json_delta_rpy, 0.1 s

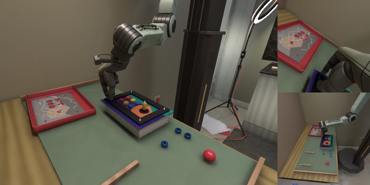R 480 268 893, 0 0 -100, 32 -95 0, 7, tips 20 38 148, 21 73 150, 8 54 76, -13 51 67. Base. Camera 525 861 1166, -26 -87 -41, -96 27 3

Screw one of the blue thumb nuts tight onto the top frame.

{"arm": {"position": {"x": -0.1, "y": -0.1, "z": -0.4}, "rotation": {"roll": 0.0, "pitch": -0.1, "yaw": 0.4}, "grip": 0.00, "thumb": {"thumb_x": -1.4, "thumb_y": -5.3, "thumb_z": 2.0}, "index": {"index_x": -0.8, "index_y": 5.5, "index_z": 2.9}}}
